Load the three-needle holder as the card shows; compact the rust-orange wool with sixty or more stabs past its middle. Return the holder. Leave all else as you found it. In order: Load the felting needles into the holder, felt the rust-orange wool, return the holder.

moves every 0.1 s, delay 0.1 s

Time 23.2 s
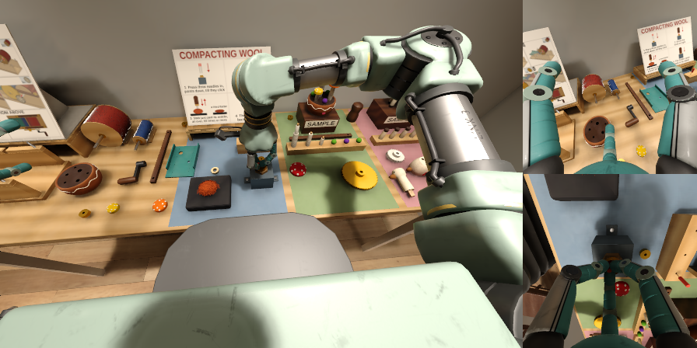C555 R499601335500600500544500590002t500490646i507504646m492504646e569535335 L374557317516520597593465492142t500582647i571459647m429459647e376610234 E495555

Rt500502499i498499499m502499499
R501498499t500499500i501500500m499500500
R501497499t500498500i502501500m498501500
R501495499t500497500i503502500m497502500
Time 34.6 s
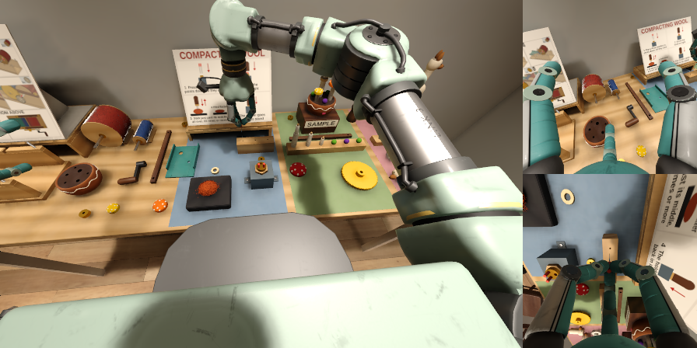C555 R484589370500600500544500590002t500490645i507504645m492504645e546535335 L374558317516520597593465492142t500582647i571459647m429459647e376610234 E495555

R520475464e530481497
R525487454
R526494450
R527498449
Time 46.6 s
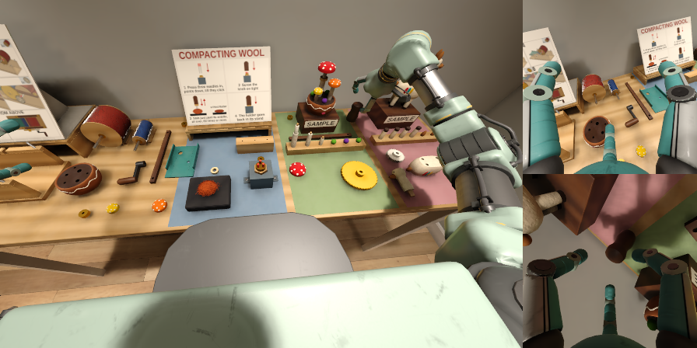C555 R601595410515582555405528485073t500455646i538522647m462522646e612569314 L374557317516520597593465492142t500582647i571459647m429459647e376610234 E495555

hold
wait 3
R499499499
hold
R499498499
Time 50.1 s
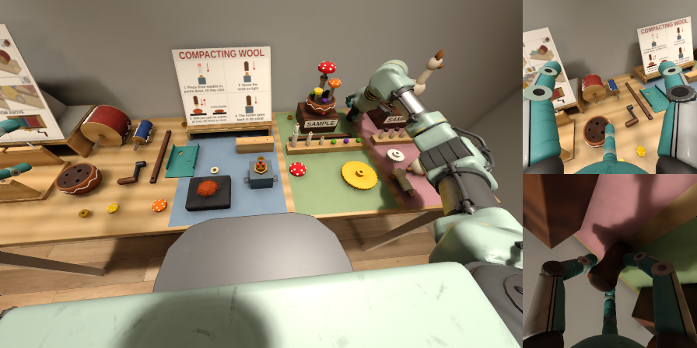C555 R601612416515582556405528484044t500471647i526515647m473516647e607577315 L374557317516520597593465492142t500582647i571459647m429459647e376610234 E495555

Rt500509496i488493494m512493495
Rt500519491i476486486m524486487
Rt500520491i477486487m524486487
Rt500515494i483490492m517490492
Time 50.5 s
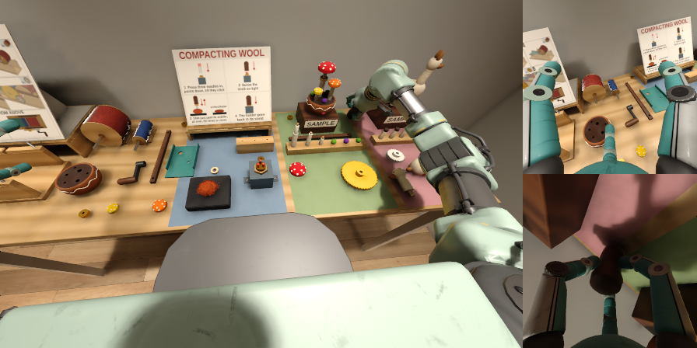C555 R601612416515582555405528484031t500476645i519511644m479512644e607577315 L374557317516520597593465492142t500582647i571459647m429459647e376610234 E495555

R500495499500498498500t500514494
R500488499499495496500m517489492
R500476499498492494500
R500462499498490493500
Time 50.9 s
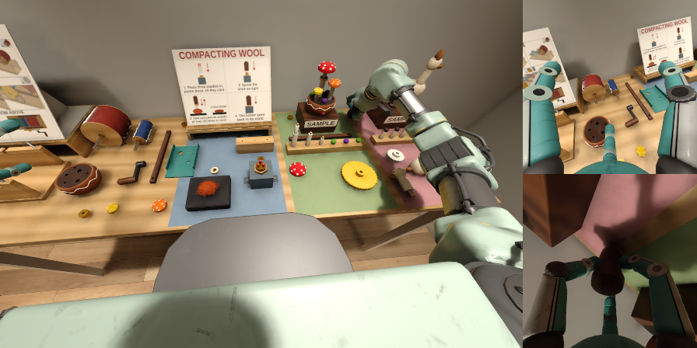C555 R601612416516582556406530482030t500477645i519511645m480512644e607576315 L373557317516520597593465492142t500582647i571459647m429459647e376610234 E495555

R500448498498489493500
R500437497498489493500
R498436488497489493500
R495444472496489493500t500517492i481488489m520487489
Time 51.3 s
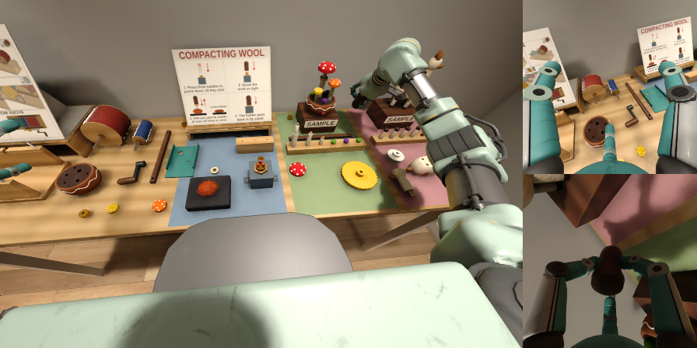C555 R601597416516582555412537471030t500477645i519511645m480512644e608569317 L374557317516520597593465492142t500582647i571459647m429459647e376610234 E495555

R491460454495488493500t500519490i478486486m522485486
R488477440493488494500t500522489i475485484m525483484
R487490433491488495500
R486497430490489496500
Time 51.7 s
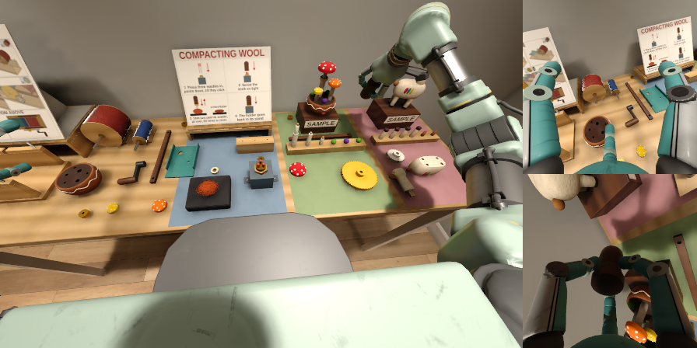C555 R598582404515583553420542458029t500477645i518510644m480512644e614563313 L374557317516520597593465492142t500582647i571459647m429459647e376610234 E495555

R486500429490489496500
R485500429490488496500
R485500428490488496500
R485500428490488497500
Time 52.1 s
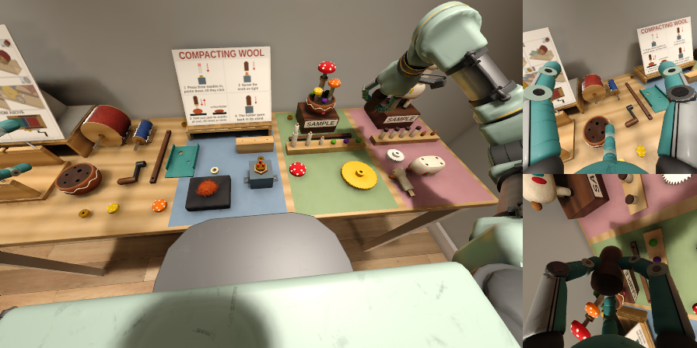C555 R593582381513587547428541444029t500477645i518511644m480512644e625559303 L373557317516520597593465492142t500582647i571459647m429459647e376610234 E495555

R484500429490488497500
R483500429490488497500
R479500431490487497500
R473500433490487498500
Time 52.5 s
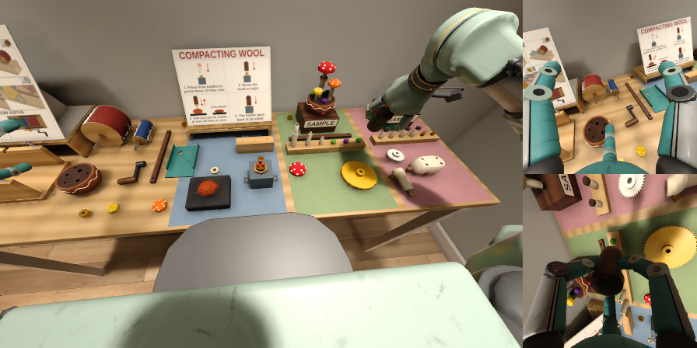C555 R588582358511591539439537430029t500477645i518511644m480512644e632554294 L373557317516520597593465492142t500582647i571459647m429459647e376610234 E495555

R464500439490487498500
R453500447490488499500
R444500459490488498500i476484484
R436499472490487499500
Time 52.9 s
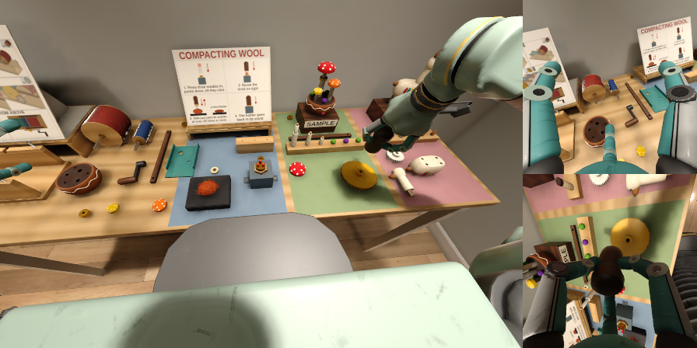C555 R577582338509595531451531419029t500477645i518511644m480512644e633549292 L373557317516520597593465492142t500582647i571459647m429459647e376610234 E495555

R432499484491487499500
R429499494491487499500
R429499501491487499500t500516492i483488490m518487490
R429498505491487500500t500514494i485489492m515488492
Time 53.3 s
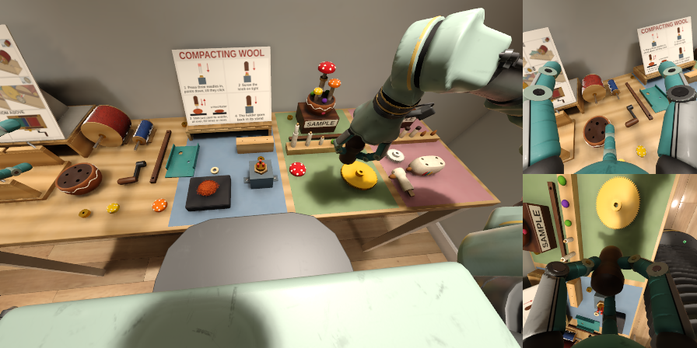C555 R556582331506597523464523410029t500477645i518510644m480512644e620542309 L373557317516520597593465492142t500582647i571459647m429459647e376610234 E495555

R429498506492487501500
R429498507492486501500
R429499507493486501500t500517492i484488490m517487490
R430499508493486501500t500519490i481487488m520486488
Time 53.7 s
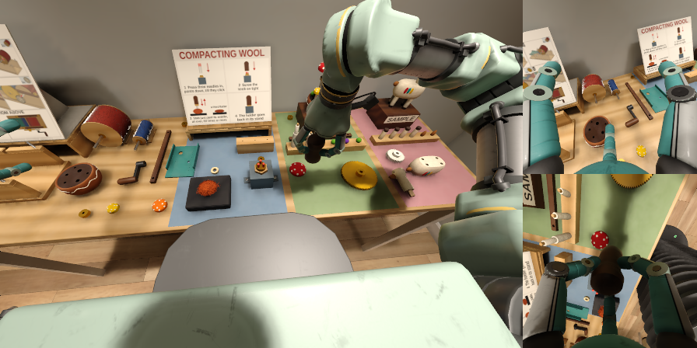C555 R532582333504599514478514403030t500476645i519510645m479511644e598538325 L374557317516520597593465492142t500582647i571459647m429459647e376610234 E495555

R433500507493487501500t500522489i478485486m523484486
R439501507493487502500t500523488i477485484m524483484e440514519
R452504505493488502500e453517513
R468507503495490502500t500520490i480486487m521485487
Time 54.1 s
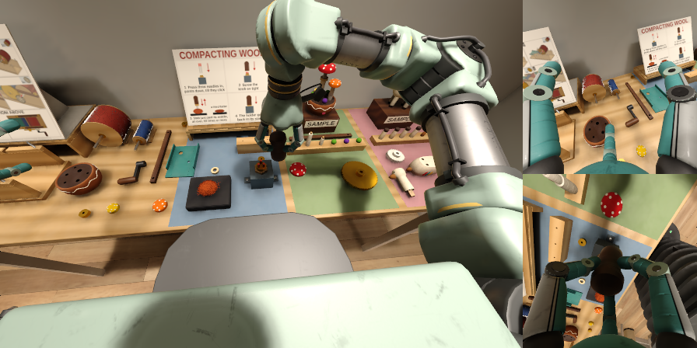C555 R510582336502600505493505400029t500477645i518510644m479511644e577539334 L374558317516520597593465492142t500582647i571459647m429459647e376610234 E495555

R483508501497493502500t500515493i486489492m515488492
hold
hold
hold
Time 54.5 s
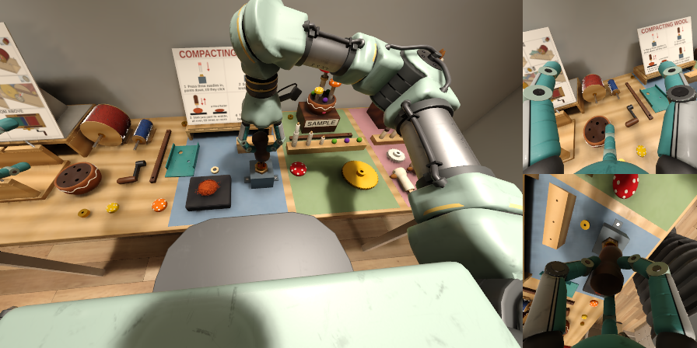C555 R501584337500600500503500400030t500476645i518510644m479511644e569544336 L374557317516520597593465492142t500582647i571459647m429459647e376609234 E495555

R500499499
hold
R501500499500500501500
R503504499503500505500
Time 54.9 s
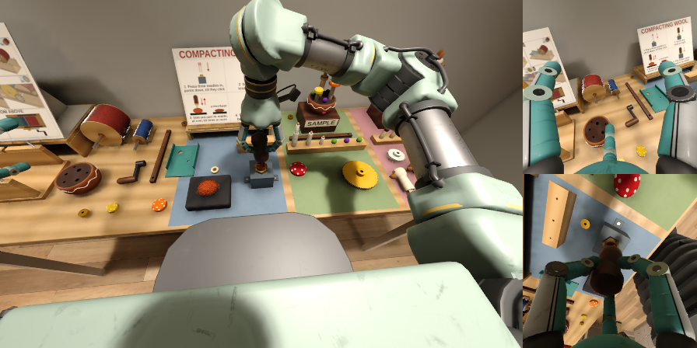C555 R500584337500600500503500400030t500476645i519510644m479511644e568544336 L374557317516520597593465492142t500582647i571459647m429459647e376609234 E495555

R505509498505500508500
R505513498505500508500
R503515498
R501514499
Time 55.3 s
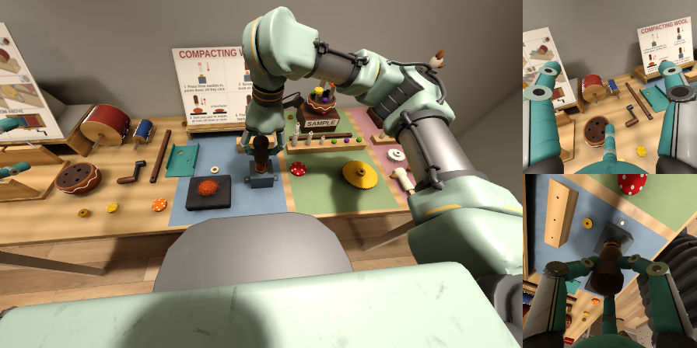C555 R501588336492600505503505400030t500476645i519510644m479511644e572549335 L374557317516520597593465492142t500582647i571459647m429459647e376609234 E495555

R500514499
R501511499
R501510499i487489493
R502508499
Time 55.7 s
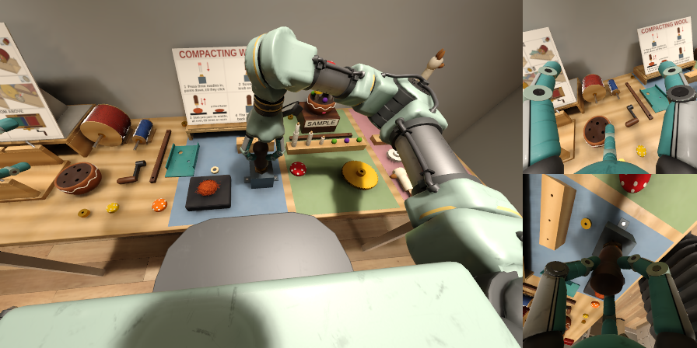C555 R501592336492600505503505400030t500476645i519510644m479511644e573555335 L374557317516520597593464492142t500582647i571459647m429459647e376609234 E495555

R501507499
R501505499
Ri486489492
Rt500517492i485488491m517487490
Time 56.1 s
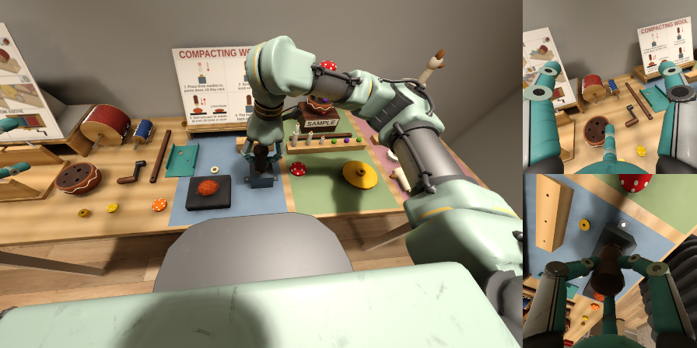C555 R501594336492600505503506400030t500476645i519510645m479511644e573557335 L374557317516520597593465492142t500582647i571459647m429459647e376609234 E495555

Rt500520490i482486489m520486488
Rt500522489i479485487m523484486
Rt500523488i478484485m524483484
R501500499500511500500e498501500
R501500499500532500500
R500499499500551500500
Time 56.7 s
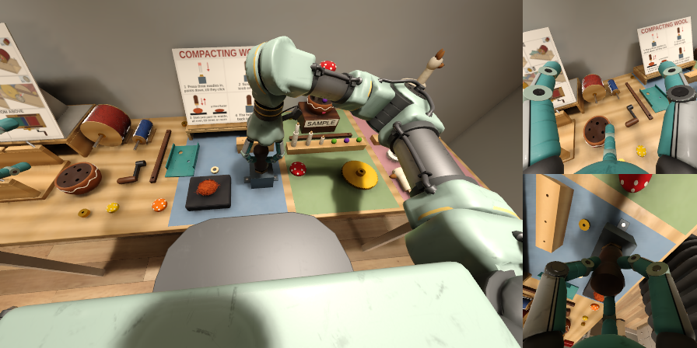C555 R501595337492600505501505400029t500477644i519509644m480511644e573557335 L374557317516520597593465492142t500582647i571459647m429459647e376609234 E495555

R500499498501562500500
R500499499501566500500e494465501
R500500499500567500500
R500500500500567501500
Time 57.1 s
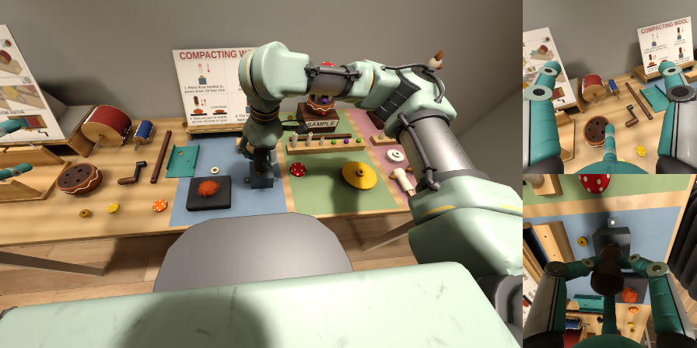C555 R501596336497599510443506418029t500477644i519509644m480511644e572548336 L374558317516520597593465492142t500582647i571459647m429459647e376610234 E495555

R499499500500567501500
R499499500500567501500e487467497
R500499500500567500500
R500500500500567500500t500521489i481486488m521485487
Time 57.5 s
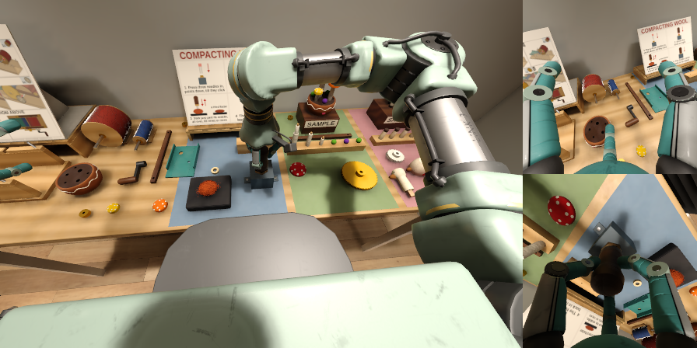C555 R501595336504600509402506480029t500477644i519509644m480511644e569536335 L374558317516520597593465492142t500582647i571459647m429459647e376610234 E495555

R500500501500567500500t500519491i484488491m518486490e488472495
R500500501500567500500t500516493i487490493m514488492
R501500501500567500500t500519491i484488491m517486490
R501500501500567500500t500521489i481486488m521485487e492478494
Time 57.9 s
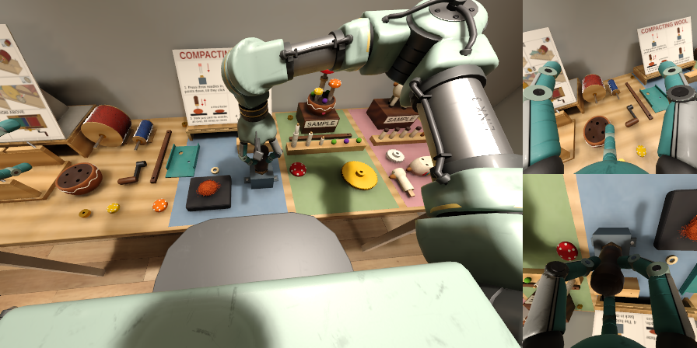C555 R501595337509600503416506553029t500476645i519509644m480511644e565526333 L374558317516520597593465492142t500582647i571459647m429459647e376610234 E495555

R501500501501567500500t500524488i478485486m523483485
R501500501501567500500
R502500501500567500500
R502499501500556501500
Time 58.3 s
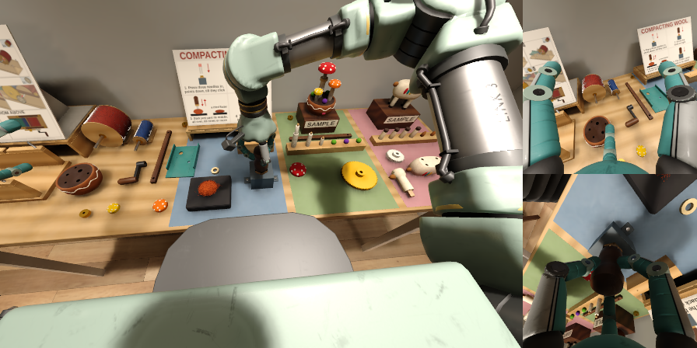C555 R501596337510599496476506597029t500477645i519509644m480510644e562518331 L374558317516520597593465492142t500582647i571459647m429459647e376610234 E495555

R502499500500535501500
hold
hold
R501500499500501500500t500518491i485488491m517486490
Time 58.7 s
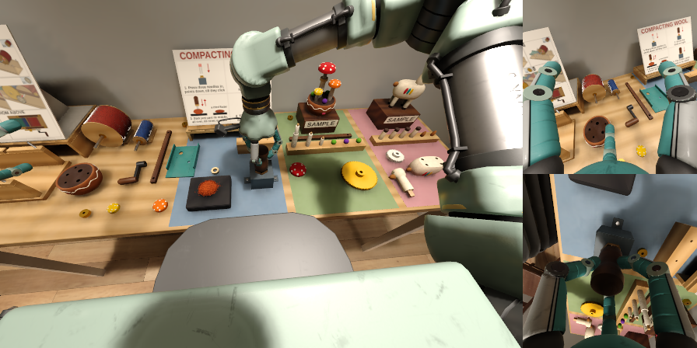C555 R501596337506600492525506597029t500477645i519509644m480510644e562513329 L374558317516520597593465492142t500582647i571459647m429459647e376610234 E495555

Rt500516492i487490493m514488492
Rt500518491i486489492m516487491
Rt500515494i488491494m513489493
Rt500505498i496497498m505496498
Rt500499500i501500500m499500500
Rt500498500i502501500m498501500
Rt500498500i502501500m498501500
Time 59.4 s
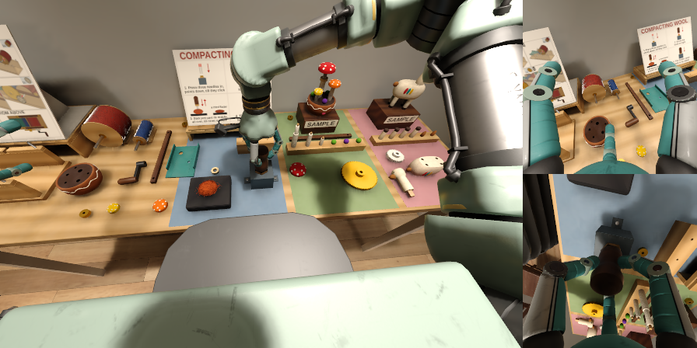C555 R501596337506600492526506596033t500474645i520510645m478511645e562513329 L374558317516520597593465492142t500582647i571459647m429459647e376610234 E495555

Ri502501500
Rt500499500m499501500
Ri503502500m499501500
R501498499501496500500t500498501i504503501m498502501
R499496499501478500500t500497501i504504501m497503501
R498494498501457501500t500497501i503503501m497503501
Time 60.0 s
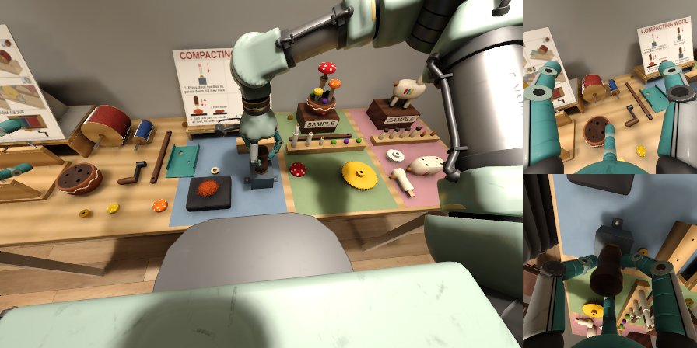C555 R501596337506600492525506597039t500472645i524512645m476513645e562513329 L374558317516520597593465492142t500582647i571459647m429459647e376610234 E495555

R498495497500441501500i502502501m498502501e503522509
R500496497500434501500e506527510
R502498497501432501500e508529510
R503499497501432501500
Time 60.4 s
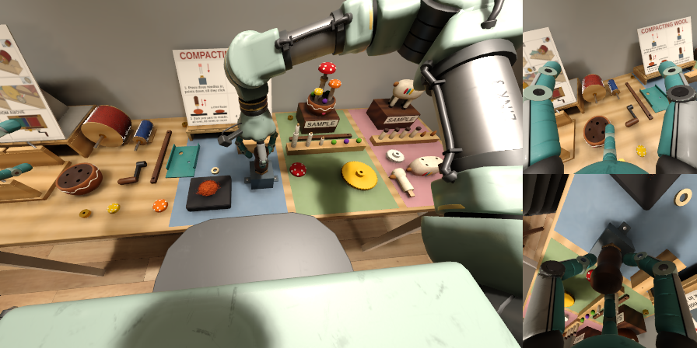C555 R500595337508600497470505595046t500469646i527515646m473515646e563518331 L374558317516520597593465492142t500582647i571459647m429459647e377610234 E495555

R503499497500432501500
R503499498500432501500
R503499498499432501500e511535507
R503499499499432501500t500499500
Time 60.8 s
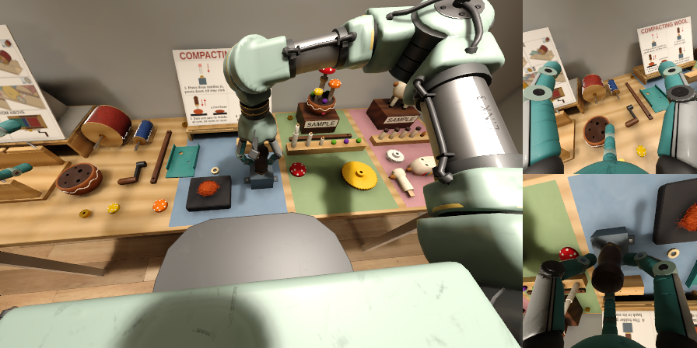C555 R500595336507600503412504547046t500469646i527515646m473516646e566527333 L374558317516520597593465492142t500582647i571459647m429459647e376610234 E495555

R503499499499432501500
R503499500499432501500e508536504
R503499500499432500500
R503499500499432500500e502538503
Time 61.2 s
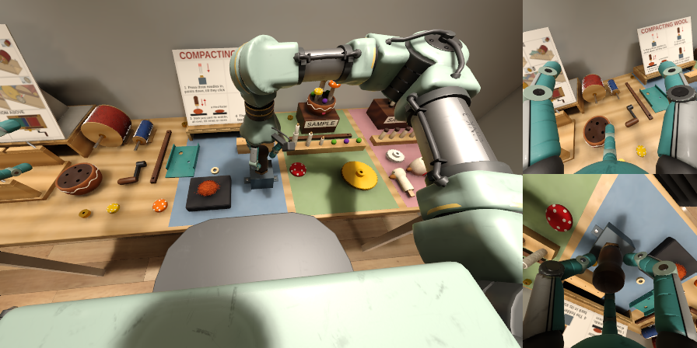C555 R501594336502600505404503471047t500468646i527515646m473516646e570538335 L374558317516520597593465492142t500582647i571459647m429459647e376610234 E495555

R502499500499431500500
R501499501499431500500
R501500501500432499500e495532501
R500499501500432499500
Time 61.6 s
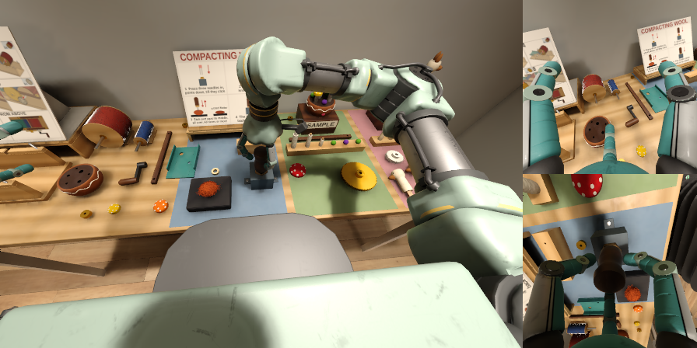C555 R501596337498600503452502412047t500468646i527515646m473516646e571551336 L374559317516520597593465492142t500582647i571459647m429459647e377611234 E495555

R500499500500432499500e493519500
R500497500500431499500e496508500
R500498499500431499500e498499500
R501501498500431498500e496499501
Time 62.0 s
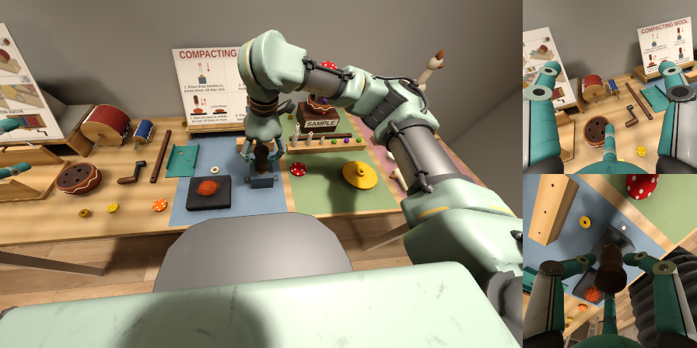C555 R501595337497600501528502404047t500468646i527515646m473516646e570557335 L374558317516520597593464492142t500582647i571459647m429459647e376610234 E495555

R500500498500432498500e495497501
R500499499501432499500e494497501
R499497499501432499500e496497501
R500498498501435499500e498496500
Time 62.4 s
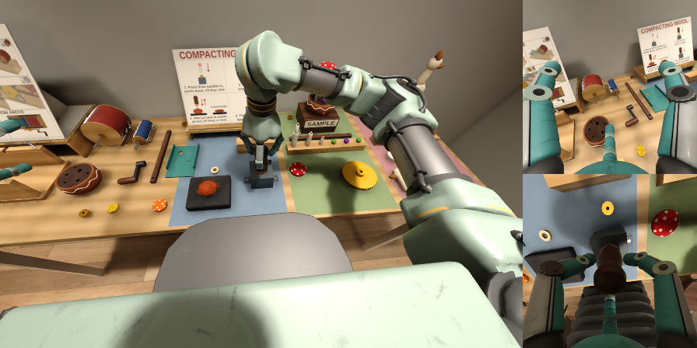C555 R501595337499600499587500451047t500468646i527515646m473516646e569555336 L374558317516520597593464492142t500582647i571459647m429459647e376610234 E495555

R501498498501453500500
R501498498501474500500
hold
R501500499500497500500
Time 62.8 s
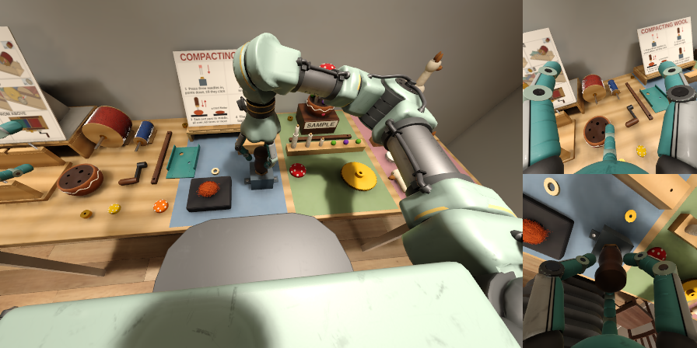C555 R501596337500600500600500508047t500468646i527515646m473516646e568556336 L374559317516520597593465492142t500582647i571459647m429459647e377611234 E495555

hold
hold
hold
Rt500504500i496498500m504498500
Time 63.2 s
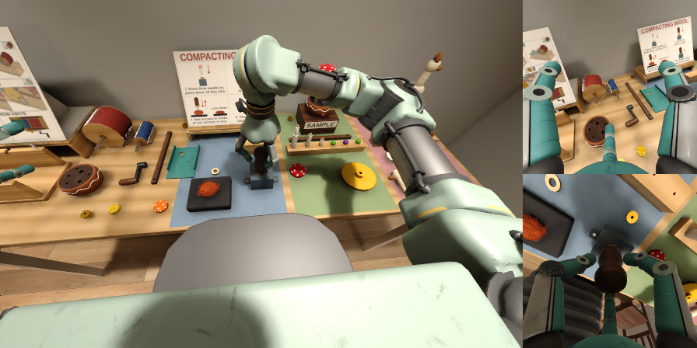C555 R501596337500600500599500511047t500468646i527515646m473516646e568556336 L374559317516520597593465492142t500582647i571459647m429459647e377611234 E495555

hold
Rt500504500i496498500m504498500
Rt500504500i496498500m504498500
Rt500504500i496498500m504498500
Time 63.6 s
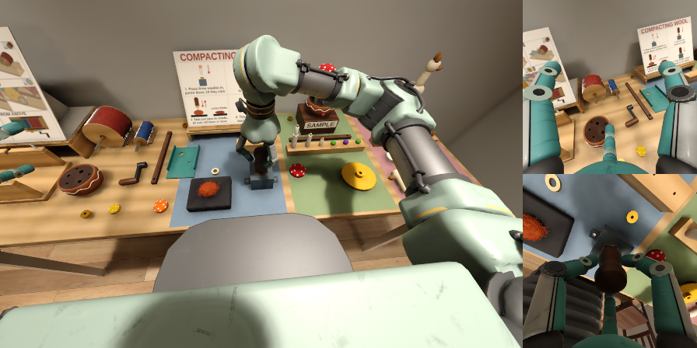C555 R500596337500600500599500510038t500473646i523513646m477514646e568556336 L374559317516520597593465492142t500582647i571459647m429459647e377611234 E495555

Rt500504500i496498500m499500500
Rt500504501i500501500m499500500
Rt500502499i495497498m506497498
Rt500509496i486492493m516491493
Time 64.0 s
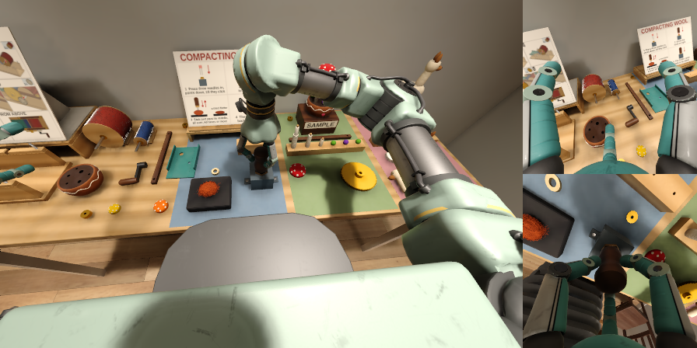C555 R500596337500600500599500510035t500477647i522513647m476513647e568556336 L374559317516520597593465492142t500582647i571459647m429459647e377611234 E495555

Rt500514493i479487489m523487489
R501499499500512500500t500516493i479488489m522488489
R501499499500533500500t500516493i479489489
R501500500500554500500t500516492i478489488m521488488
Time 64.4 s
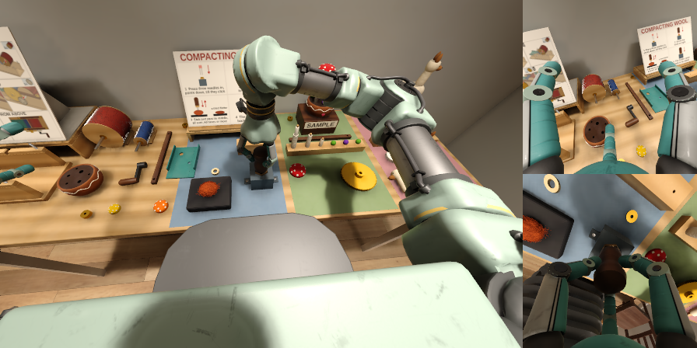C555 R500596336500600500600500504030t500477646i520511646m480512646e568556336 L374559317516520597593465492142t500582647i571459647m429459647e377611234 E495555

R501500500500566500500m522488488e505477500
R501500500500570500500t500516492i477488488m522487488 Le500500501
R502499500500570501500i477488487m523487487
R502500500500570501500t500517492i476488487
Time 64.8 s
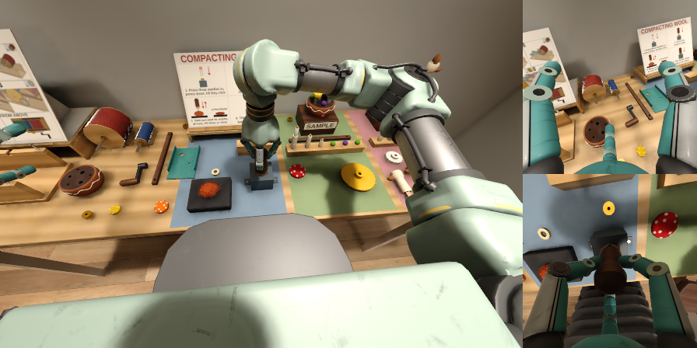C555 R500597337500600500578500437030t500478645i520511646m480512646e570549336 L374560317516520597593465492142t500582647i571459647m429459647e378611233 E495555

R502499500500570500500m523486487
R501499500500571500500
R501499500500571500500
R501499500500571500500
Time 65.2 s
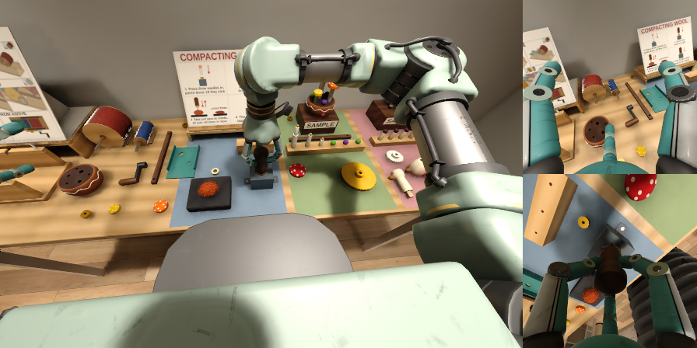C555 R501596337500600500509500400030t500478645i520511646m480512646e571539335 L374559317516520597593465492142t500582647i571459647m429459647e377611234 E495555

R502499499500570500500
R502499499500570500500
R502499499501570500500e497475494
R501499499501570500500
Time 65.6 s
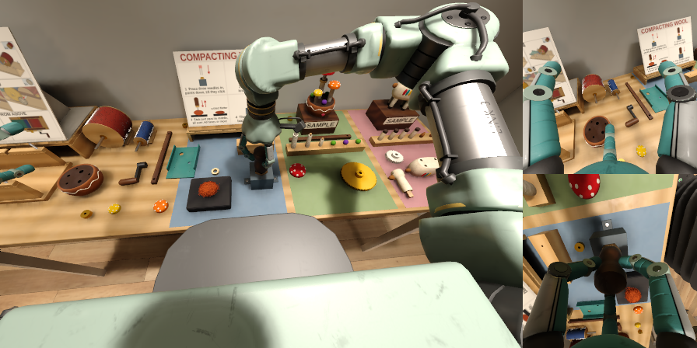C555 R501596337500600500435500424030t500478645i520511646m479512646e571529333 L374559317516520597593465492142t500582647i571459647m429459647e377611234 E495555

R501499499500571501500
R501499499500571501500
R502499499500571501500
R501499499500570500500
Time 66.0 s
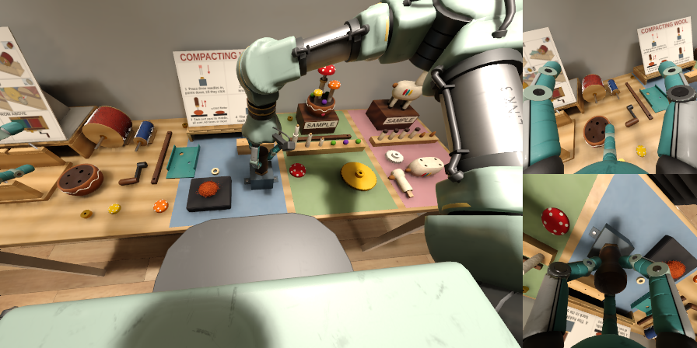C555 R501596337500600500400500494030t500478645i520511646m479512646e569520331 L374559317516520597593465492142t500582647i571459647m429459647e377611234 E495555

R501499499500570500500
R501499499500570500500
R501499499500571500500
R501499499500571500500
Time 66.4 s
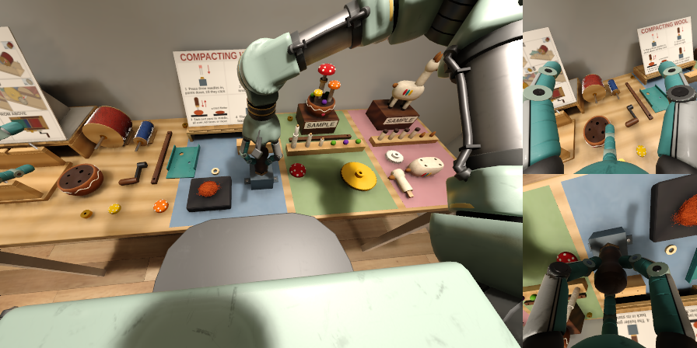C555 R501597337500600500426500567030t500478645i520511646m479512646e565510327 L374559317516520597593465492142t500582647i571459647m429459647e377611234 E495555

R500499499500571500500e484477488
R500499499500571500500e489487493
R500499499501570500500e495496498
R501499499501558501500
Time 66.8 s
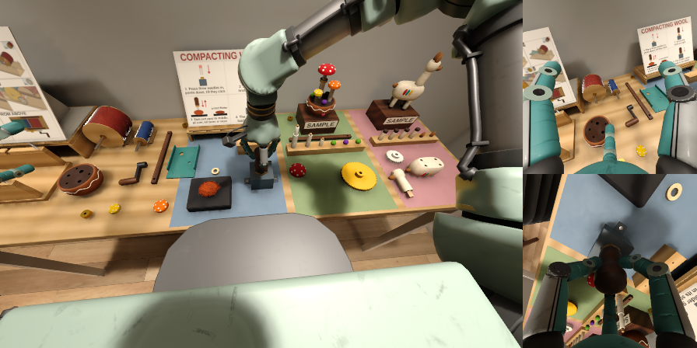C555 R501597337500600500498500600030t500478645i520511646m479512646e560502323 L374559317516520597593465492142t500582647i571459647m429459647e377611234 E495555

R501499499501537501500e498500500
hold
hold
R501499499500501500500
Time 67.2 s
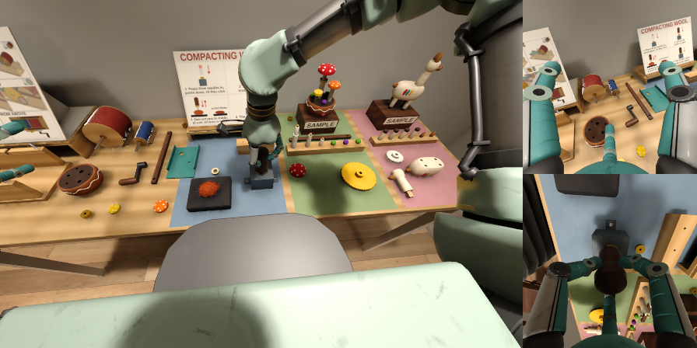C555 R501597336500600500539500592030t500478645i520511646m479512646e560501322 L374559317516520597593465492142t500582647i571459647m429459647e377611234 E495555

hold
Rt500513494i482491491m519490491
Rt500504499i493497498m507497498
Rt500499500i501500500m499500500
Rt500498500i502501500m498501500
Rt500497500i502502500m498501500
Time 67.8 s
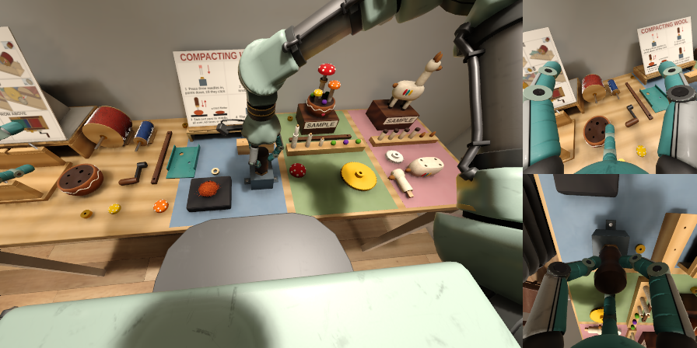C555 R501597336500600500539500592034t500476646i521512646m478513647e560501322 L374559317516520597593465492142t500582647i571459647m429459647e377611234 E495555

Rt500497500i503502500m497502500
Rt500495500i504503500m496502500
Rt500495500i504502500m497502500
hold
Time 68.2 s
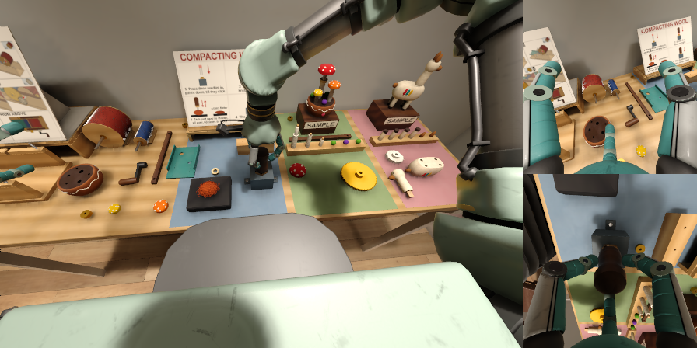C555 R501597336500600500539500592042t500471646i525515646m474515647e560501322 L374559317516520597593465492142t500582647i571459647m429459647e377611234 E495555

Rm499501500
R501499499500497500500
R501498499500480500500
R501497499500460500500t500500501
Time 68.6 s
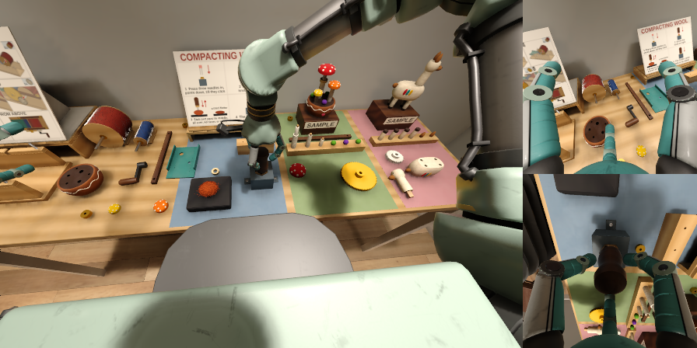C555 R501597336500600500537500593046t500469646i527515646m473516647e560501322 L374559317516520597593465492142t500582647i571459647m429459647e377611234 E495555

R502497499500445500500
R502498500500438500500
R502498500500437500500
R502499500500436500500
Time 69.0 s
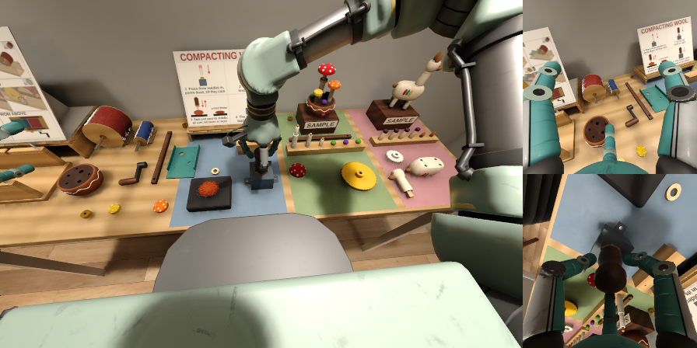C555 R501596336500600500479500598046t500469647i527515646m473516647e564507326 L374559317516520597593465492142t500582647i571459647m429459647e377611234 E495555

R502499500500436500500
R502499499500436500500
R501499500501436500500
R501499500501436500500
